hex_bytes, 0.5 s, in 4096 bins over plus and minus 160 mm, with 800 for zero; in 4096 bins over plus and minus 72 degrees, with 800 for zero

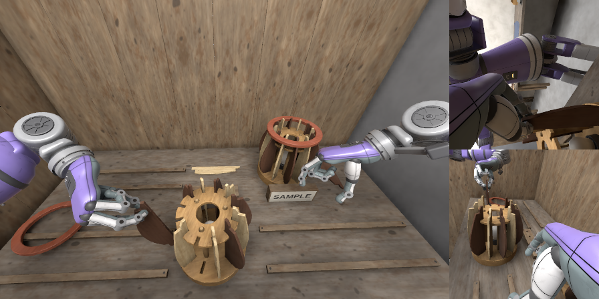R 227 332 246, -25 91 -33, -86 -5 51, 45, tips 15 6 121, 15 88 122, 6 43 74, -10 40 66. L -167 309 177, 79 60 10, -18 7 98, 1, tips 15 -37 124, 25 -52 126, 6 -54 125, -10 -43 56. Base. Camera 558, 0 64 77, 100 0 0

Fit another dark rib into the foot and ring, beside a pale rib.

80080080080080080088F8008008008008008008008008008008008007C280E8C0800800800FFF800800800800800800800800800800800800800800800
